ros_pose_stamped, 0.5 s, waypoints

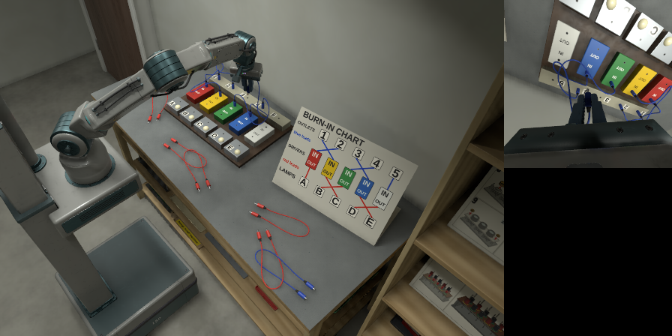R 687 -105 199, 18 11 -98, -53 85 -1, 11. Base. Camera -138 -1042 1164, 44 49 -75, 74 -67 -1
pose: {position: {x: 0.6868, y: -0.1054, z: 0.1989}, orientation: {x: -0.276, y: 0.955, z: 0.027, w: 0.104}}
gripper: {position: 0.0109}
base: {forward: 0.0000, left: 0.0000, turn_left: 0.000}

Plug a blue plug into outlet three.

pose: {position: {x: 0.7503, y: -0.0244, z: 0.1520}, orientation: {x: -0.264, y: 0.915, z: 0.081, w: 0.295}}
gripper: {position: 0.0000}
